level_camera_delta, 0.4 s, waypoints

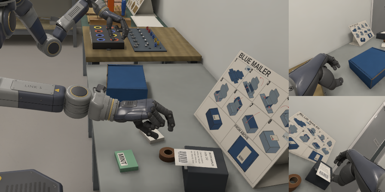R 79 490 765, 67 74 -2, 74 -67 -2, 33, tips 15 23 125, 24 71 125, 6 71 125, -10 40 66, -22 39 60. L -92 478 1532, 18 87 -45, -96 25 10, 32, tips 15 -23 125, 24 -70 126, 6 -70 125, -10 -40 66, -22 -40 59. Base. Camera 649, 3 45 89, 100 -7 0

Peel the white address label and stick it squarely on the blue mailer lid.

R508548499499500473501t500500500i500500500m500500500r500500499l500500499 L500500500500500500501t500500500m500500500r500500500l501500498 B500499500
